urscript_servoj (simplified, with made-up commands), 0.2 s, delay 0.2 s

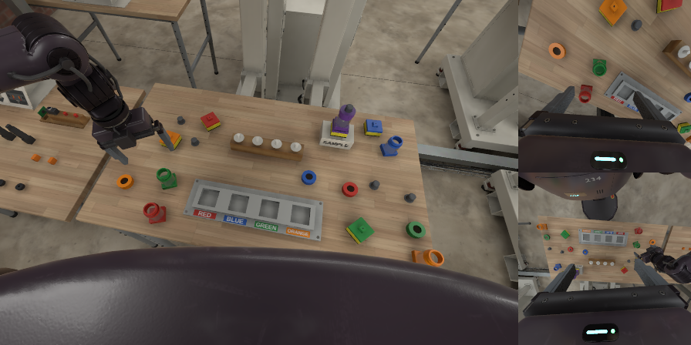R joints 162 4 -124 80 79 107 -48, 305 47 628, 0 0 -100, 0 100 0, 110. L joints 105 67 -112 110 -77 7 -28, 432 303 192, -2 -10 -100, 33 -94 8, 110. Torso joints 927. Base. Head 2 62. Camera 120 5 689, 47 2 -88, 4 -100 0
right: servoj([2.8314, 0.0743, -2.1708, 1.3908, 1.3770, 1.8735, -0.8325])
right: rq_move(0)
left: servoj([1.8261, 1.1648, -1.9517, 1.9168, -1.3486, 0.1246, -0.4968])
left: rq_move(0)
set_torso([0.927])
set_base([0.000, 0.000, 0.0000])
set_head([0.0390, 1.0772])

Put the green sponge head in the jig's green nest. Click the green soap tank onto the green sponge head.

right: servoj([2.8323, 0.0726, -2.1725, 1.3910, 1.3808, 1.8714, -0.8297])
left: servoj([1.9041, 1.0958, -2.0425, 1.9005, -1.3561, 0.0847, -0.6479])
set_base([0.000, 0.000, -0.0001])
